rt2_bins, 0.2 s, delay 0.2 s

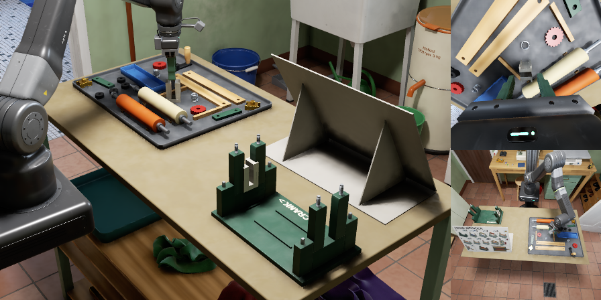R 621 250 99, 0 0 -100, -57 -82 0, 48. Base. Camera -288 -1275 890, 50 70 -51, 81 -59 -1

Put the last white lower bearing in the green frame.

0 128 128 115 128 128 126 144 128 128 128
